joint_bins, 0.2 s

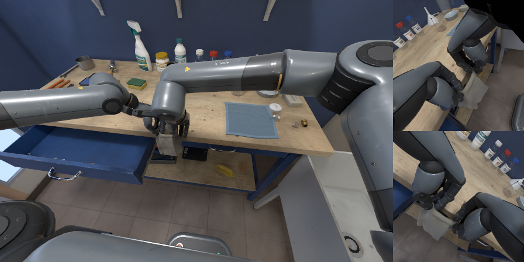R joints 102 27 -86 93 -104 76 -89, 455 130 206, -17 2 -99, 99 -1 -17, 0, tips 18 42 122, 24 57 124, 6 58 123, -13 53 121. L joints 58 100 -63 135 98 -46 19, 459 207 208, -25 -10 -96, -81 57 15, 0, tips 17 -44 122, 25 -59 125, 6 -57 124, -13 -52 121. Torso joints 622. Camera 128 10 626, 65 9 -76, 14 -99 0

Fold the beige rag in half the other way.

128 129 128 128 128 128 127 0 128 128 128 128 128 128 128 128 128 128 128 128 128 127 128 128 127 127 129 0 128 128 128 128 128 128 128 128 128 128 128 128 128
